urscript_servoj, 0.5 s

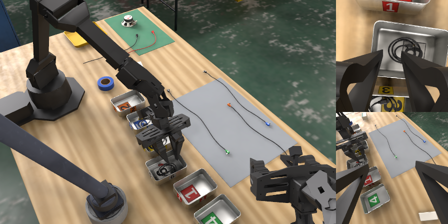R joints 35 -32 137 46 34 126, 281 -219 1069, 36 73 -58, 87 -48 -7, 66. L joints 66 22 103 22 36 135, 213 10 878, -6 -41 -91, -100 9 3, 26. Camera -91 -359 1594, 42 53 -74, 78 -62 0
servoj([0.6029, -0.5649, 2.3891, 0.7998, 0.5906, 2.2005]) # right
rq_move(0) # right
servoj([1.1550, 0.3765, 1.8017, 0.3879, 0.6335, 2.3632]) # left
rq_move(156) # left

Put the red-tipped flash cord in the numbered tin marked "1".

servoj([1.1830, 0.4281, 1.7526, 0.2849, 0.6577, 2.4530]) # left
rq_move(204) # left
